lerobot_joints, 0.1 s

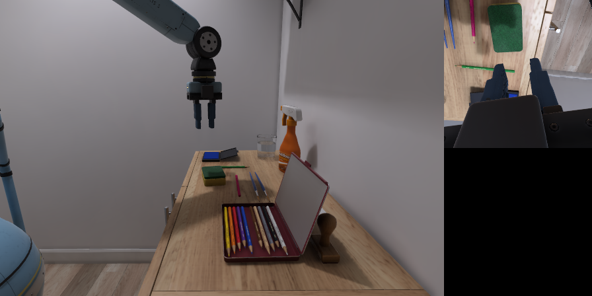R joints -76 34 -5 87 3 60 97, 376 681 179, 0 -1 -100, -46 -89 1, 30. Camera 918 214 292, -69 68 -25, 71 71 -1
{"j1.pos": -75.7, "j2.pos": 33.9, "j3.pos": -4.9, "j4.pos": 86.6, "j5.pos": 3.2, "j6.pos": 60.0, "j7.pos": 97.2, "grip.pos": 32}

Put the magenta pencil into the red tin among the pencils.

{"j1.pos": -74.4, "j2.pos": 38.2, "j3.pos": -6.6, "j4.pos": 83.8, "j5.pos": 4.9, "j6.pos": 58.2, "j7.pos": 101.8, "grip.pos": 32}
